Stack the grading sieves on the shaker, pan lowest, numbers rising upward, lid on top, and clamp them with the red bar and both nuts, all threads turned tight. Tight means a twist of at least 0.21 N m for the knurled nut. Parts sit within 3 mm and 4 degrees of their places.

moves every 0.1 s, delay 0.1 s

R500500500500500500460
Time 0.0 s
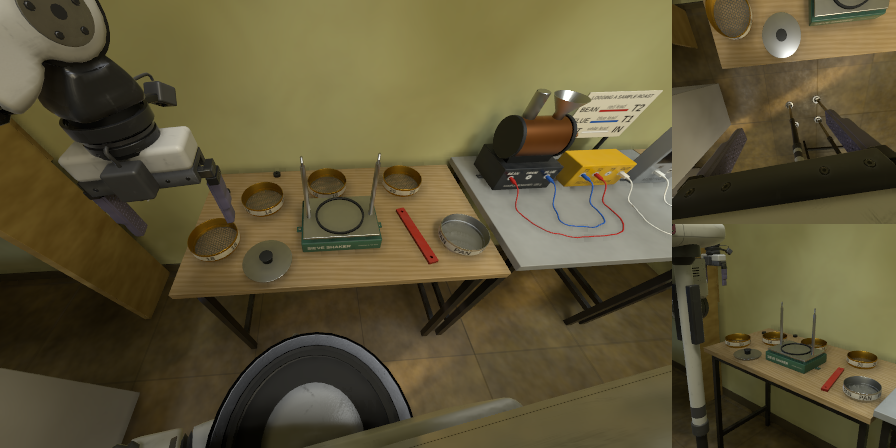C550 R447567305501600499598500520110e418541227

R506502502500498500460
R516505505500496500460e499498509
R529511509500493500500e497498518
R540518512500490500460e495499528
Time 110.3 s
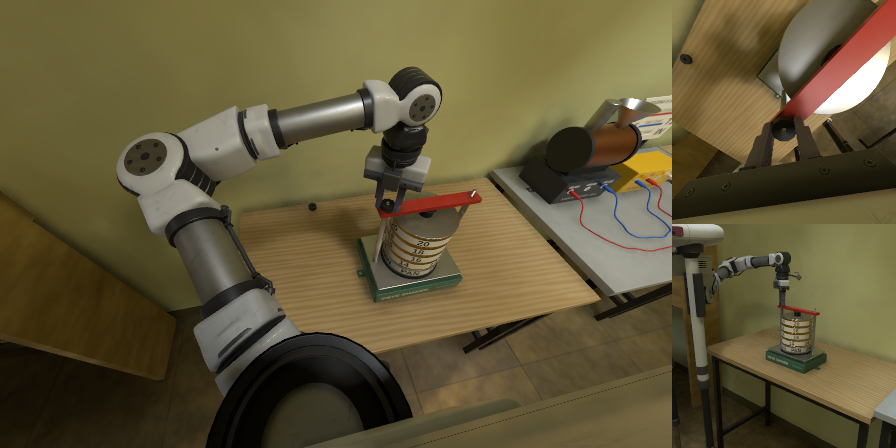C550 R529598343500600500592500460029e444554317

R500500500500502500500
hold
R500494500
R500485500
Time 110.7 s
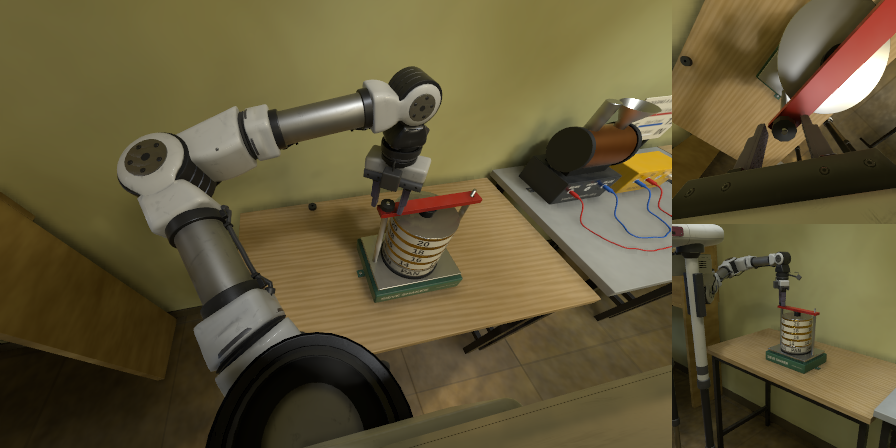C550 R529598343500600500591500459047e444554317

R499477502500500500509
R497472504500499500500
R494475511501497500500
R488484520502495500500
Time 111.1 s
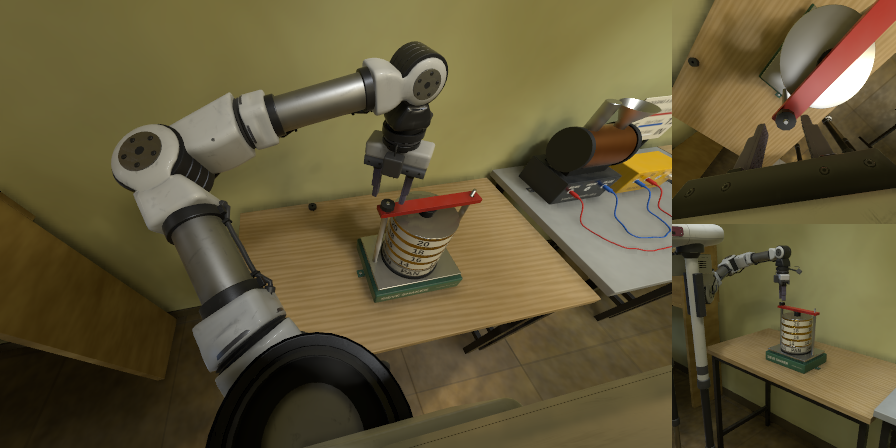C550 R528591344500600500591500458047e445551316

R482498530503493499500
R477512537504492498500
R475524539506491498500
R475532535506490498500
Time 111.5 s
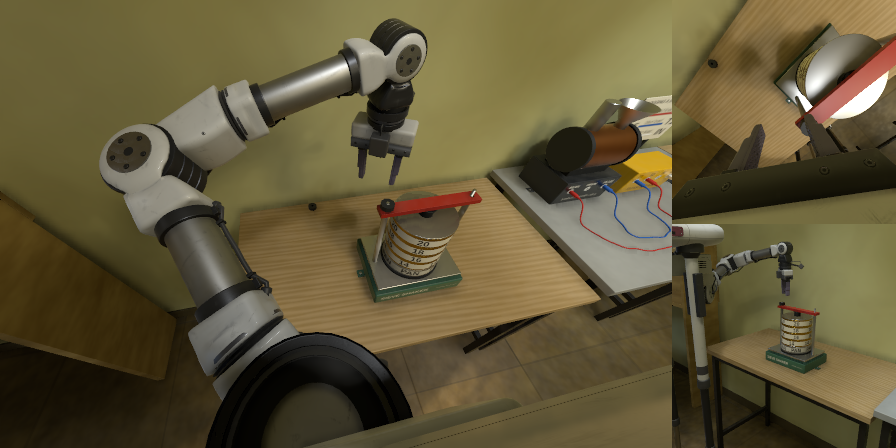C550 R521587356501600504595500467056e443551315

R476537531506491498500
R476540529505491499500
R476540528504491500500
R477540528503491500500
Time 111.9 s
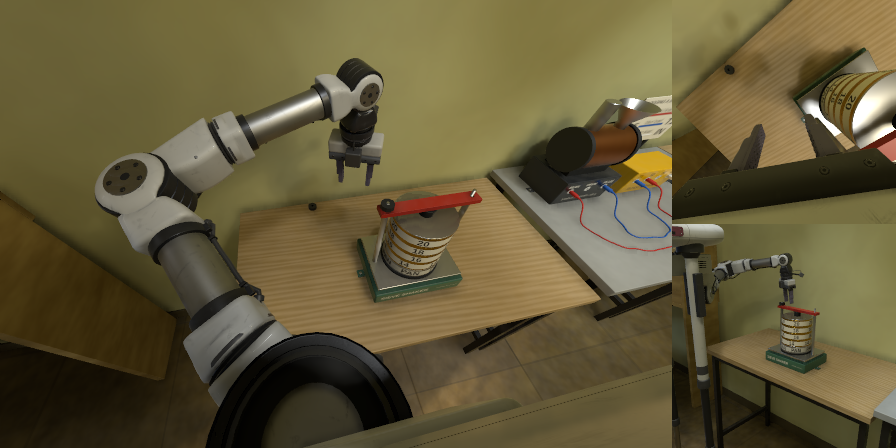C550 R511603370503599512598500481056e437560312

R477540529502491499500
R477539529502491500500
R477539530502491500500
R478539530503491500500
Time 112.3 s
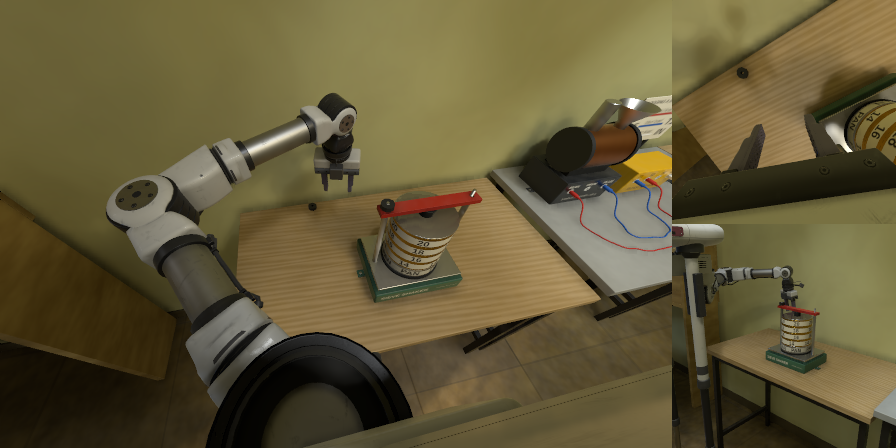C550 R500620382501599515600500494056e435569312

R478539529502491500500
R478539529501491500500
R478540530501491500500
R477540529501491500500
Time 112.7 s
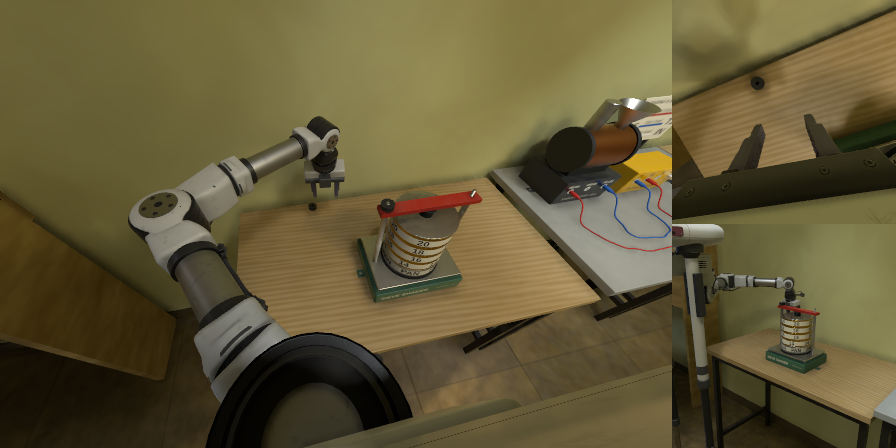C550 R491637394499599517600500508056e436577314

R478539528501492500500
R479538528501492500500
R483534524500493500500
R488526518500495500500
